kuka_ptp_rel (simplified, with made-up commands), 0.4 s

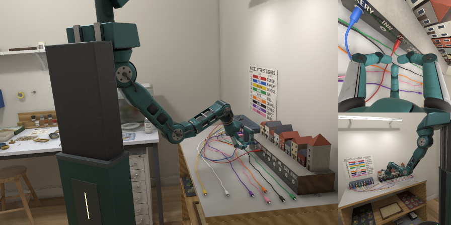R joints 37 31 81 15 -78 93, 528 -382 70, 11 -61 -79, -79 -53 30, 15, tips 0 -16 137, 13 8 137, -14 8 137. Torso joints 666. Base. Camera -766 -664 572, 85 47 -24, 47 -88 -7

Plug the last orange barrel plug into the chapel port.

PTP_REL {A1 5.77, A2 -4.11, A3 7.53, A4 -7.91, A5 -1.39, A6 14.05}
GRIP(15.0)
